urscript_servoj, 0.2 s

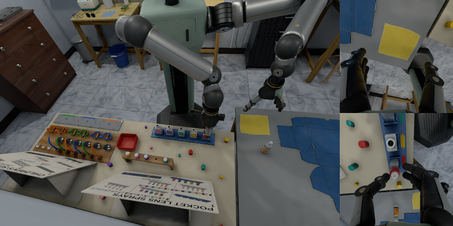R joints 116 -17 -127 79 -49 33 23, 505 129 856, 0 0 -100, -97 24 0, 28, tips 0 -24 145, 23 22 147, 0 22 147, -23 102 130. L joints 138 68 -141 121 -77 11 -130, 418 393 890, -1 0 -100, 4 -100 0, 126, tips 0 76 145, 23 -74 147, 0 -74 147, -23 -74 147. Torso joints 649. Base. Camera 916 24 1557, -60 -9 -79, 1 99 -12
servoj([2.0318, -0.2961, -2.2172, 1.3702, -0.8622, 0.5743, 0.4023]) # right
rq_move(198) # right
set_thumb([0.000, -0.024, 0.145]) # right
set_index([0.023, 0.022, 0.147]) # right
set_middle([0.000, 0.022, 0.147]) # right
set_ring([-0.023, 0.102, 0.130]) # right
servoj([2.4001, 1.1852, -2.4552, 2.1170, -1.3508, 0.1897, -2.2757]) # left
rq_move(0) # left
set_thumb([0.000, 0.076, 0.145]) # left
set_index([0.023, -0.074, 0.147]) # left
set_middle([0.000, -0.074, 0.147]) # left
set_ring([-0.023, -0.074, 0.147]) # left
set_torso([0.649])
set_base([0.000, 0.000, 0.0000])

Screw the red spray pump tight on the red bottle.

servoj([2.0403, -0.2938, -2.2134, 1.3883, -0.8589, 0.5702, -0.0734]) # right
rq_move(197) # right
set_index([0.023, 0.022, 0.146]) # right
set_ring([-0.023, 0.103, 0.129]) # right
servoj([2.4020, 1.1858, -2.4550, 2.1171, -1.3525, 0.1910, -2.2760]) # left
set_torso([0.648])
